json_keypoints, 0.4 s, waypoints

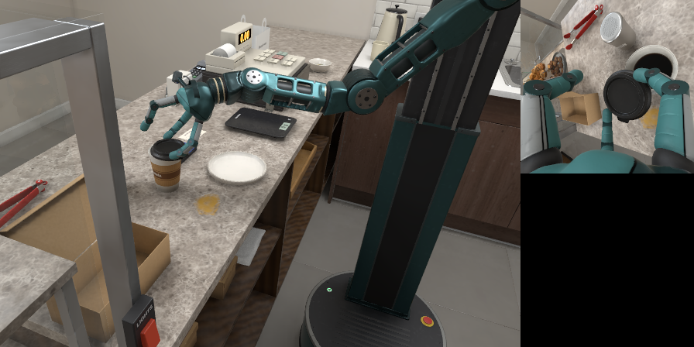R 403 -618 175, 45 -54 -71, -46 55 -70, 86, tips 0 -49 152, 45 26 153, -46 26 153. Camera 1123 -138 629, -80 -26 -54, -35 93 7
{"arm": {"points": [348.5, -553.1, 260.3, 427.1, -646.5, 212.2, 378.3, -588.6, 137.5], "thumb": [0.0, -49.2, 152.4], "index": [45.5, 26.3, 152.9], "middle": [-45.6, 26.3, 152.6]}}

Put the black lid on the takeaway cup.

{"arm": {"points": [310.5, -589.5, 246.9, 385.6, -678.9, 193.6, 343.8, -629.2, 129.4], "thumb": [0.0, -49.5, 152.4], "index": [25.5, 14.2, 148.8], "middle": [-25.6, 14.3, 148.7]}}
